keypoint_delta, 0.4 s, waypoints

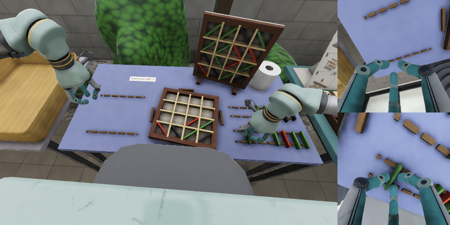R 348 568 256, 0 100 0, 100 0 -6, 21, tips 0 -19 147, 16 9 147, -16 9 147. L -299 423 341, 0 100 0, 99 0 14, 21, tips 0 18 147, 17 -9 147, -16 -9 147. Base. Camera 599, 0 84 54, 100 0 0

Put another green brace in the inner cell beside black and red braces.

R500509500495500500504500499t500500500i500500500m500500500 L500500500496500499505500500i500500500m500500500 B500500500
